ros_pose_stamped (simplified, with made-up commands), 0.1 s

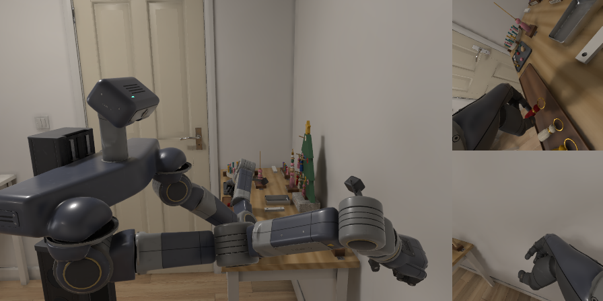R 652 -45 264, -14 55 -82, 97 25 1, 14, tips 15 26 124, 15 67 126, 7 43 75, -10 41 66, -22 39 59. L 154 712 58, -34 -9 -94, 24 -97 0, 3, tips 15 -34 124, 16 -60 125, 7 -44 66, -10 -40 59, -21 -40 53. Base. Camera 495 -721 664, -24 94 -24, 97 24 -2
right_pose: {position: {x: 0.6519, y: -0.0446, z: 0.2641}, orientation: {x: -0.581, y: -0.757, z: -0.186, w: 0.233}}
right_gripper: {position: 0.0145}
right_thumb: {thumb_x: 0.0154, thumb_y: 0.0260, thumb_z: 0.1245}
right_index: {index_x: 0.0153, index_y: 0.0675, index_z: 0.1256}
right_middle: {middle_x: 0.0067, middle_y: 0.0435, middle_z: 0.0746}
right_ring: {ring_x: -0.0098, ring_y: 0.0407, ring_z: 0.0658}
right_little: {little_x: -0.0215, little_y: 0.0394, little_z: 0.0595}
left_pose: {position: {x: 0.1536, y: 0.7116, z: 0.0584}, orientation: {x: 0.977, y: 0.120, z: -0.177, w: 0.024}}
left_gripper: {position: 0.0030}
left_thumb: {thumb_x: 0.0151, thumb_y: -0.0340, thumb_z: 0.1241}
left_index: {index_x: 0.0161, index_y: -0.0601, index_z: 0.1254}
left_middle: {middle_x: 0.0068, middle_y: -0.0438, middle_z: 0.0662}
left_ring: {ring_x: -0.0095, ring_y: -0.0399, ring_z: 0.0590}
left_little: {little_x: -0.0213, little_y: -0.0403, little_z: 0.0534}
base: {forward: 0.0000, left: 0.0000, turn_left: 0.000}

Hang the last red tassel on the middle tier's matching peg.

right_pose: {position: {x: 0.6520, y: -0.0448, z: 0.2637}, orientation: {x: -0.582, y: -0.757, z: -0.186, w: 0.233}}
right_gripper: {position: 0.0146}
right_thumb: {thumb_x: 0.0154, thumb_y: 0.0256, thumb_z: 0.1245}
right_index: {index_x: 0.0147, index_y: 0.0679, index_z: 0.1255}
right_middle: {middle_x: 0.0066, middle_y: 0.0436, middle_z: 0.0748}
right_ring: {ring_x: -0.0098, ring_y: 0.0407, ring_z: 0.0659}
right_little: {little_x: -0.0213, little_y: 0.0394, little_z: 0.0595}
left_pose: {position: {x: 0.1832, y: 0.7228, z: 0.0956}, orientation: {x: 0.989, y: 0.121, z: -0.079, w: 0.011}}
left_gripper: {position: 0.0000}
left_thumb: {thumb_x: 0.0164, thumb_y: -0.0437, thumb_z: 0.1212}
left_index: {index_x: 0.0175, index_y: -0.0500, index_z: 0.1223}
left_middle: {middle_x: 0.0068, middle_y: -0.0438, middle_z: 0.0632}
left_ring: {ring_x: -0.0095, ring_y: -0.0409, ring_z: 0.0570}
left_little: {little_x: -0.0213, little_y: -0.0413, little_z: 0.0514}
